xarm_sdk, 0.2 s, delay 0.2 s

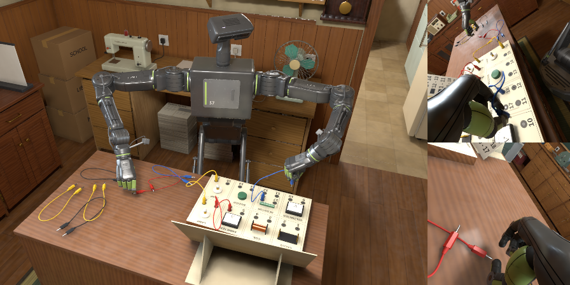R 438 -348 816, 0 0 -100, 92 38 0, 12, tips 17 27 106, 17 66 108, 7 43 74, -10 40 66, -21 39 60. L 440 306 925, -2 2 -100, 6 100 2, 0, tips 15 -36 124, 16 -57 125, 7 -45 63, -10 -43 56, -22 -42 51. Base. Camera 1494 65 1827, -81 -6 -58, -8 100 1
right.set_servo_cartesian([438.2, -347.6, 815.7, -179.7, 0.0, 112.5])
right.set_gripper_position(108)
right.move_thumb(17.4, 27.4, 106.2)
right.move_index(17.5, 66.0, 108.0)
right.move_middle(6.6, 43.4, 73.7)
right.move_ring(-10.0, 40.4, 66.0)
right.move_little(-21.4, 38.7, 59.7)
left.set_servo_cartesian([439.9, 305.9, 925.2, 178.9, -1.1, 176.7])
left.set_gripper_position(0)
left.move_thumb(15.1, -36.2, 123.9)
left.move_index(15.9, -57.2, 125.2)
left.move_middle(6.7, -44.9, 63.1)
left.move_ring(-10.1, -43.3, 55.5)
left.move_little(-21.8, -41.6, 50.7)
base.move(0.0, 0.0, 0.0)

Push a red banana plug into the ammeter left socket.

right.set_servo_cartesian([438.9, -347.3, 815.7, -179.8, 0.0, 112.5])
right.move_index(17.5, 65.9, 108.0)
right.move_middle(6.6, 43.9, 73.4)
right.move_ring(-10.0, 40.4, 65.2)
right.move_little(-21.3, 38.6, 59.8)
left.set_servo_cartesian([441.0, 313.9, 871.4, 179.9, -1.8, 179.7])
left.move_thumb(17.8, -57.5, 115.7)
left.move_index(19.8, -35.6, 115.5)
left.move_middle(6.6, -45.0, 63.1)
left.move_ring(-10.3, -43.6, 55.3)
left.move_little(-21.4, -41.5, 50.8)
